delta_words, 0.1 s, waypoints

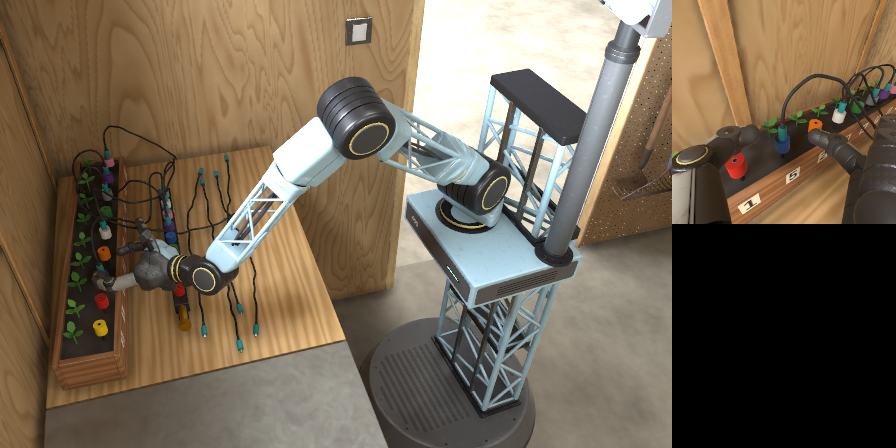R -502 1022 1021, -93 23 30, 32 5 95, 62, tips 0 -43 168, 30 122 159, 0 42 170, -30 124 157. Base. Camera 2073, 1 66 75, 100 -2 0

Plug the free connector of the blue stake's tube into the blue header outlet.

R right 11 up 25 near 4 tipnear 2 ccw 1 tipright 6 open 7t500496507i500503497m500504506r500500500 B500500500
